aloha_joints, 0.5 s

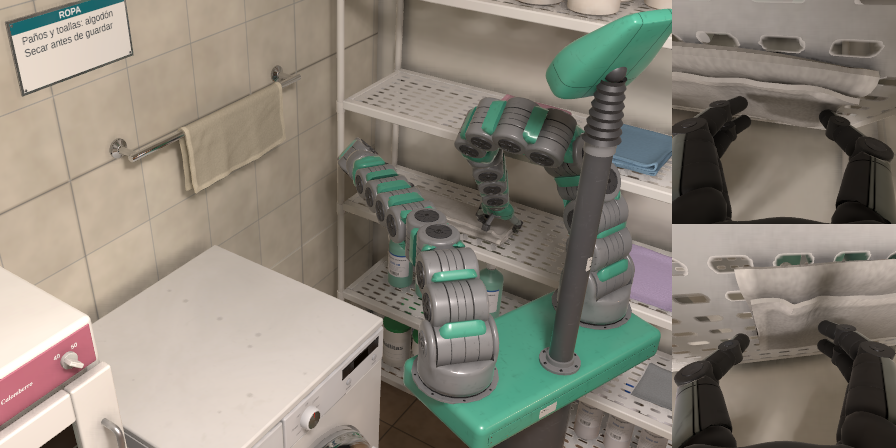R joints 0 9 -22 36 -22 -2 26, 518 -367 800, 32 -49 -81, 90 42 10, 76, tips 0 -48 145, 12 45 147, -12 46 147. L joints -24 31 5 0 44 24 -156, 840 -245 796, 10 -70 -70, 96 25 -12, 78, tips 0 49 146, 12 -48 147, -12 -46 147. Camera -899 1138 2051, 71 -46 -53, -55 -84 0
[-0.413, 0.536, 0.085, 0.001, 0.765, 0.425, -2.727, 0.62, 0.000, 0.049, 0.146, 0.012, -0.048, 0.147, -0.012, -0.046, 0.147, -0.006, 0.163, -0.386, 0.631, -0.391, -0.037, 0.451, 0.61, 0.000, -0.048, 0.145, 0.012, 0.045, 0.147, -0.012, 0.046, 0.147]

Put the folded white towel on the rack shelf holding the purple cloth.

[-0.502, 0.437, 0.152, 0.097, 0.610, 0.405, -2.780, 0.62, 0.000, 0.048, 0.146, 0.012, -0.047, 0.147, -0.012, -0.046, 0.147, -0.084, 0.103, -0.257, 0.621, -0.475, 0.045, 0.362, 0.62, 0.000, -0.049, 0.145, 0.012, 0.047, 0.147, -0.012, 0.047, 0.147]
